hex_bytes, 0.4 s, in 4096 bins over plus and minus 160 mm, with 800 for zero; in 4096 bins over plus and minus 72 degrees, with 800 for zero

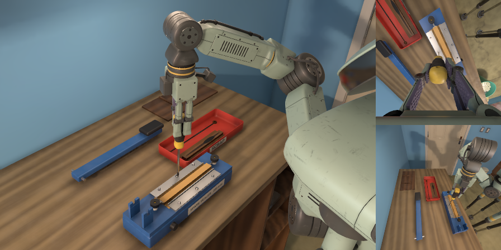R 0 549 786, 0 100 0, 36 0 -93, 31. Base. Camera 793, 2 57 82, 100 -4 0

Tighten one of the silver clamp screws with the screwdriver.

80680183A7FD7FB4AFD1F800800800
